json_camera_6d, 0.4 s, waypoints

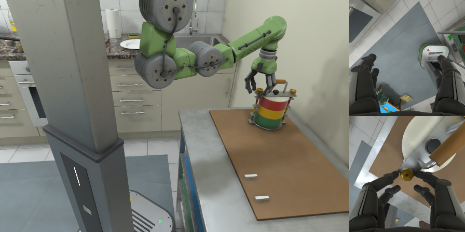R 354 -106 970, -3 83 56, 71 41 -57, 33, tips 18 -24 147, 18 24 147, -18 24 146, -18 -23 146. L -463 -338 1261, -3 83 56, 83 33 -44, 126, tips 18 74 147, 18 -74 147, -18 -74 147, -18 74 147. Base. Camera 629, 3 -83 -56
{"right": {"position": [0.354, -0.106, 0.970], "rotation": [0.700, -0.381, 0.604, 0.713, 0.408, -0.570], "gripper": 0.033, "thumb": [0.018, -0.024, 0.147], "index": [0.018, 0.024, 0.147], "middle": [-0.018, 0.024, 0.146], "ring": [-0.018, -0.023, 0.146]}, "left": {"position": [-0.463, -0.338, 1.261], "rotation": [0.551, -0.450, 0.703, 0.834, 0.327, -0.444], "gripper": 0.126, "thumb": [0.018, 0.074, 0.147], "index": [0.018, -0.074, 0.147], "middle": [-0.018, -0.074, 0.147], "ring": [-0.018, 0.074, 0.147]}, "base": [0.000, 0.000, 0.000]}

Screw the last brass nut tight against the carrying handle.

{"right": {"position": [0.355, -0.107, 0.970], "rotation": [0.701, -0.381, 0.604, 0.713, 0.407, -0.571], "gripper": 0.024, "thumb": [0.018, -0.018, 0.147], "index": [0.018, 0.019, 0.147], "middle": [-0.018, 0.020, 0.146], "ring": [-0.018, -0.018, 0.146]}, "left": {"position": [-0.462, -0.338, 1.262], "rotation": [0.551, -0.451, 0.703, 0.834, 0.327, -0.444], "gripper": 0.126, "thumb": [0.018, 0.074, 0.147], "index": [0.018, -0.074, 0.147], "middle": [-0.018, -0.074, 0.147], "ring": [-0.018, 0.074, 0.147]}, "base": [0.000, 0.000, 0.000]}
